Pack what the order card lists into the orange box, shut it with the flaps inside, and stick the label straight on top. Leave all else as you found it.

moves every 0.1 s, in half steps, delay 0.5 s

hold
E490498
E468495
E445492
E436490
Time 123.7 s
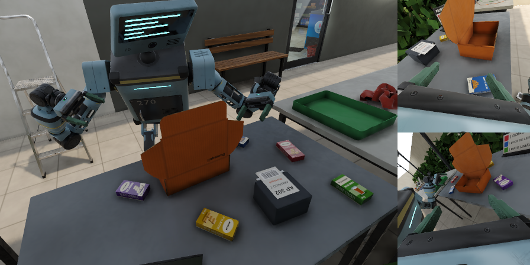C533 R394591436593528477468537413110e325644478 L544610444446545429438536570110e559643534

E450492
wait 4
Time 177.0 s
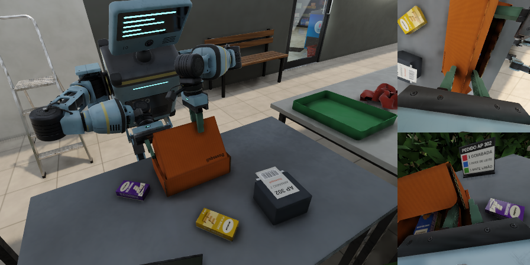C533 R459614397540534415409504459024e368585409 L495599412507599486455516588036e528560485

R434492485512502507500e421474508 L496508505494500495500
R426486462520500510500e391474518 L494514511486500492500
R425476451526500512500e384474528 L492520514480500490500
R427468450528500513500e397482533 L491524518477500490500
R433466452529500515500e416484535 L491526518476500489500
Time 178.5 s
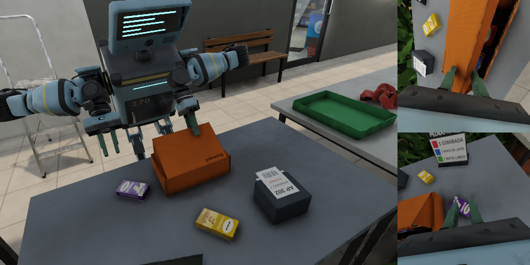C533 R425603387531567432408502460024e331572420 L491610419526583450462556573036e538561493

L499500502524500511500
L499498502526500512500
L499498502525500514500
L499498502525500514500
L500498500522500511500
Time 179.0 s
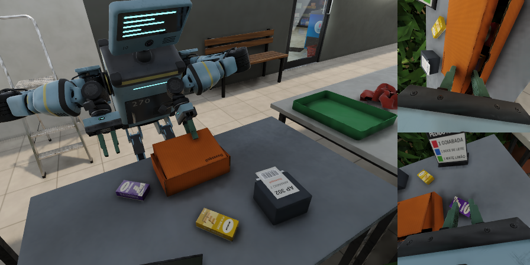C533 R425603387531567432408502460024e331572420 L490616421532572438467570564036e538564492

L500500500517500508500
L500500500509500504500
hold
L500502500502500501500
hold
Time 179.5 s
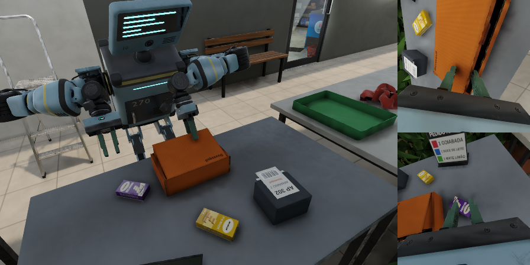C533 R425603387531567432408502460024e331573420 L489615422522587456460549578036e538563492

hold
hold
R500500500500500500512 L497504508511500506526
L494506515520500510500
L492508517523500510500
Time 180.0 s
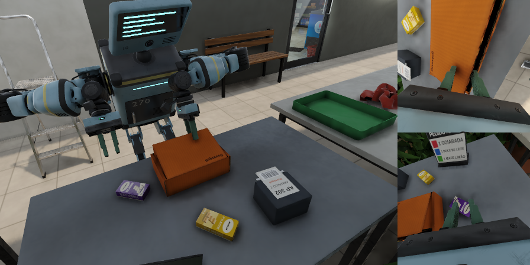C533 R425603387531567432408502460024e331573420 L489615422519591463458541581037e537563492

L494508515518500509500
L496512509511500506500
L498516506
L498520503
L499524502
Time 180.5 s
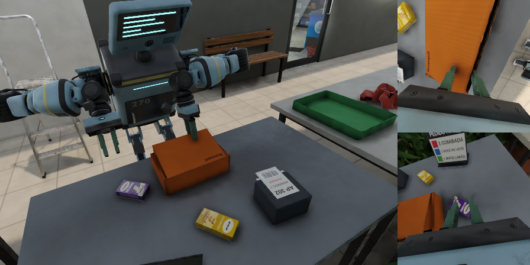C533 R425603386531567432408502460024e331573420 L489616424514595472456531584037e537564491

L499524502
L500522500
L500520500e500500500
L500516500
L500510500
